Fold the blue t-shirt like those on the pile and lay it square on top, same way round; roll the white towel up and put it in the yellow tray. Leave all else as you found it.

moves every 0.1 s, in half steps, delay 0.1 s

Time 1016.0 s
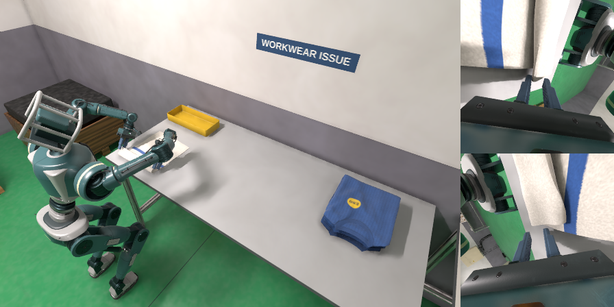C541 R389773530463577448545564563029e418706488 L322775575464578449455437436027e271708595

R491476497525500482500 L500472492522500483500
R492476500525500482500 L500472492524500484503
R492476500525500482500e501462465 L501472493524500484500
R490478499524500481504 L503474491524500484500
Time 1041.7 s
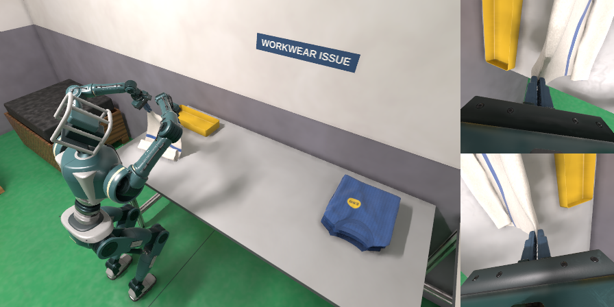C541 R421722576524591534553459574005e432674486 L371723610524591533447541426004e283680581

R504440496510500493500 L504438493510500493500e493476482
R507434498511500491500 L506434497511500491500e497478483
R511430500511500491500 L510430501511500491500e502478483
R513428501511500491500 L511426503511500491500
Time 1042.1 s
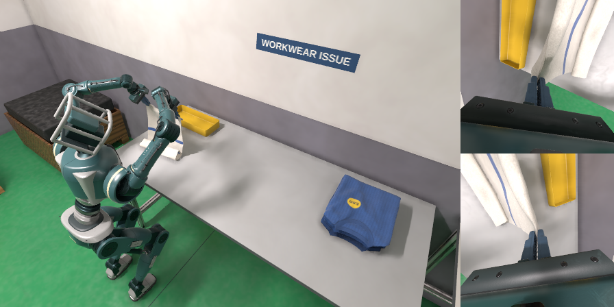C541 R422708576529587541550450571005e430669482 L373709609529587540450550429004e283675577

R511428503513500493500 L510424501513500493500
R511426503513500493500e483480486 L510426501514500491500
R513426501511500491500e480480489 L511426500513500490500
R510426501511500491500e483482492 L513426501511500491500
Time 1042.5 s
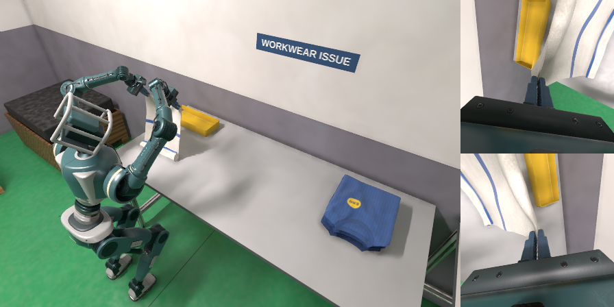C541 R424694576533582547548443567005e428666480 L375695609533582547452557433004e284672575

R513428504511500491500e483484495 L513426504513498493500
R519436512513500490500 L517436511514500491500
R523444519514500491500 L523444519514500491500
R526450525514500491500 L526448525513500490500
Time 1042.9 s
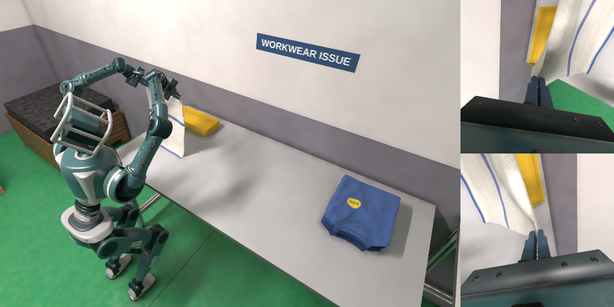C541 R428677577539574554543433561005e424663479 L378678611539574555457567440004e289667570

R527450526514500491500 L526450525513500490500e524488487
R526450525513500490500 L525448524515500490500
R526452525513500490500 L525450524515500490500
R532472533513500493500 L530470535513500493500
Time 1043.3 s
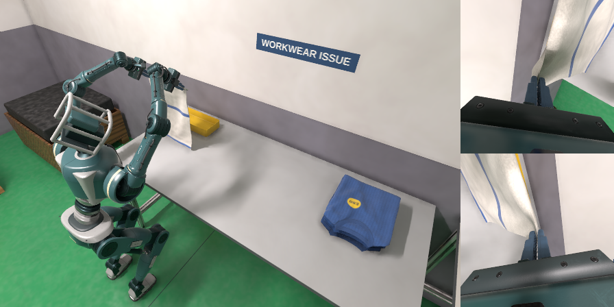C541 R433667582543567560539426555005e421663482 L383668615543567560461574445004e294665568

R536492543511500494500e494510527 L536492546510500493500
R539502549510500493500e492514531 L539502549510500493500
R538502547510500493500e494518536 L538502547510500493500
R538502547510500493500e494522538 L536500546510500493500
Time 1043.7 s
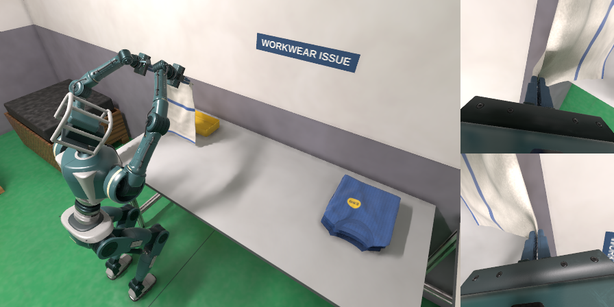C541 R441664591546560565535420549005e419665488 L391665624546560565465580451004e301667569

R538502544510500493500e492518537 L536500543511500494500
R523500528e495512523 L522500529
hold
hold
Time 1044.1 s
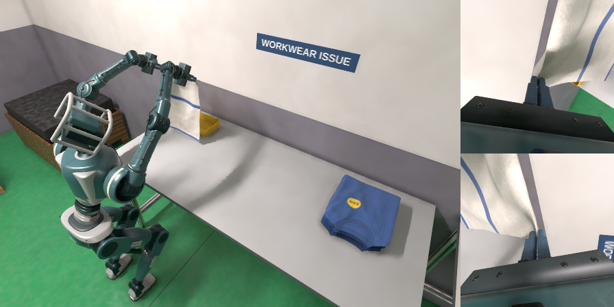C541 R448664600549555568532416544005e418670495 L398665633549555568468584456004e309670570

hold
hold
hold
R500500500
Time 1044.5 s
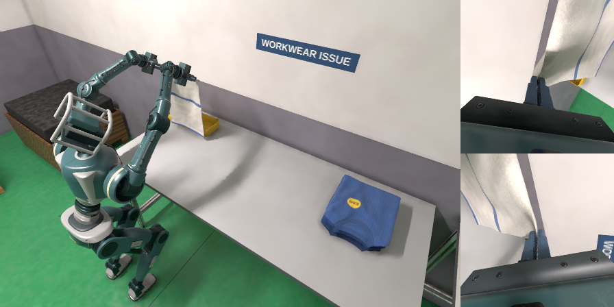C541 R448664599549554568531416544005e418670495 L398665633549554568468584456004e309670570

hold
hold
hold
hold
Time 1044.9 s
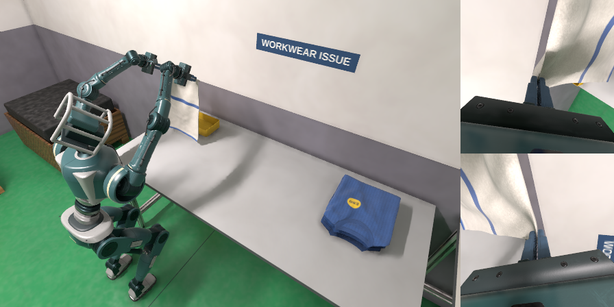C541 R448664599549554568531416544005e418670495 L398665633549554568468584456004e309670570

hold
hold
hold
hold
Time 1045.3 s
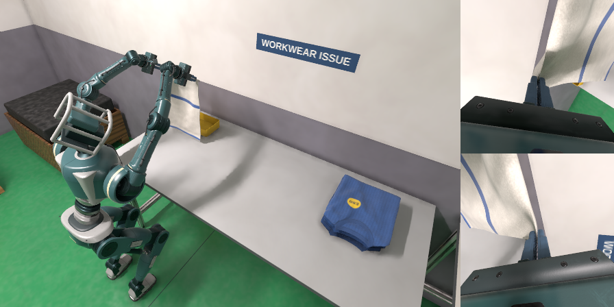C541 R448664599549554568531416544005e418670495 L398665633549554568468584456004e309670570

hold
hold
hold
hold
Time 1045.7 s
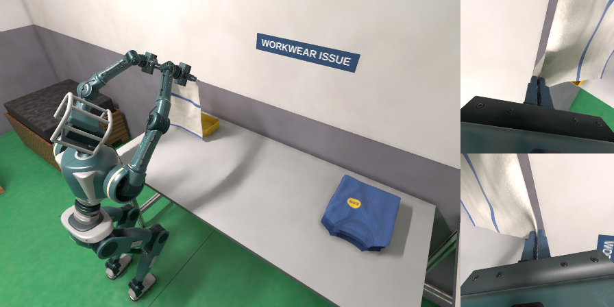C541 R448664599549554568531416544005e418670495 L398665633549554568468584456004e309670570

hold
hold
hold
hold
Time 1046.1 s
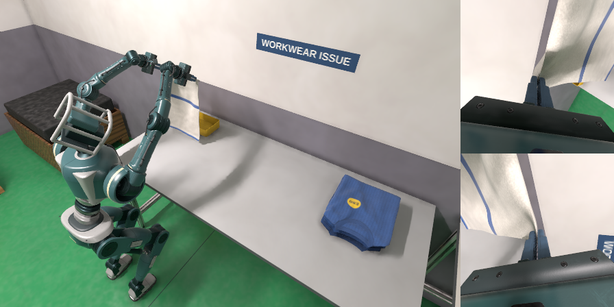C541 R448664599549554568531416544005e418670495 L398665633549554568468584456004e309670570

hold
hold
hold
hold
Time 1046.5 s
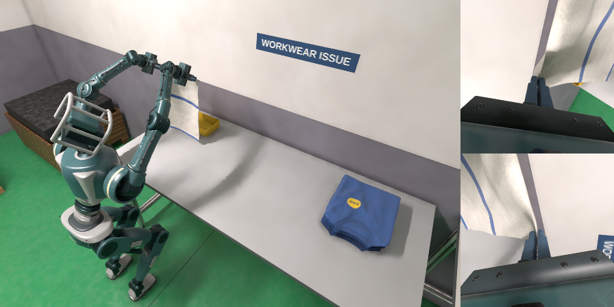C541 R448664599549554568531416544005e418670495 L398665633549554568468584456004e309670570

hold
hold
hold
hold
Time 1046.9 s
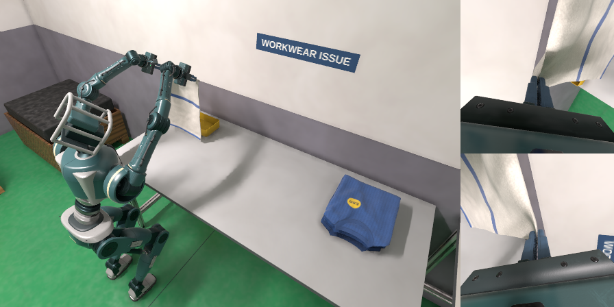C541 R448664599549554568531416544005e418670495 L398665633549554568468584456004e309670570

hold
hold
hold
hold
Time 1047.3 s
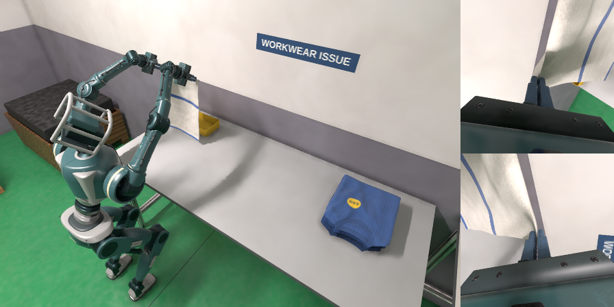C541 R448664599549554568531416544005e418670495 L398665633549554568468584456004e309670570

hold
hold
hold
hold
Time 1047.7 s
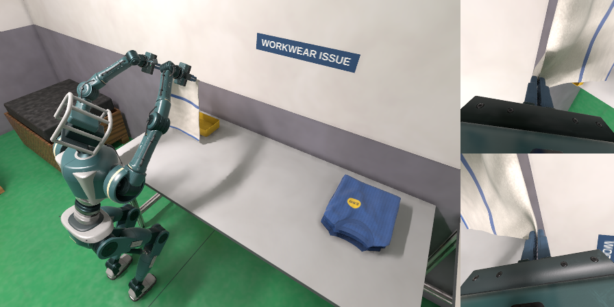C541 R448664599549554568531416544005e418670495 L398665633549554568468584456004e309670570

hold
hold
hold
R504506507 L506506506501500499500
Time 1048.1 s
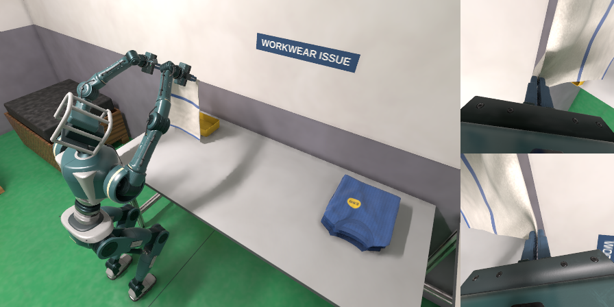C541 R448664599549554568531416544005e418670495 L398665633549554568468584456004e309670570

R510512515 L510510513
R513514518501500499500 L513514518501500499500
R513512518 L512514517
R513512515503500500500 L510512515503498497500
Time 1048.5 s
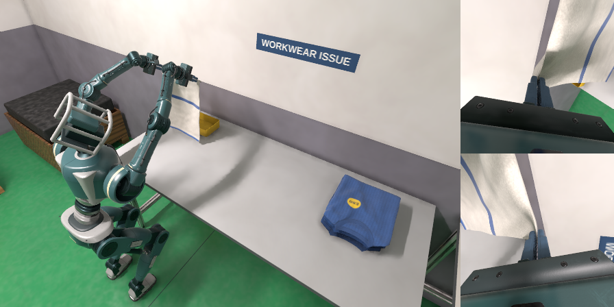C541 R449666602549554569531416544005e418671497 L400667635549554568468584456004e311671571

R510514515503500500500 L510514515
R506518508 L504518507
R499524499 L497522497499500501500
R494524492497500500500 L493524493
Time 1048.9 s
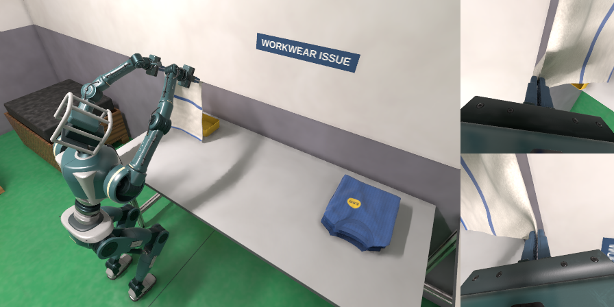C541 R451670605549553569531415543005e420674498 L401671638549553569470585457004e311673573

R494524489 L494526492499502501500
R493526487497500503500 L491526489497500503500e479496502
R488526483496500504500 L490524485496500504500e482492499
R488524480494502503500 L488522480494500503500
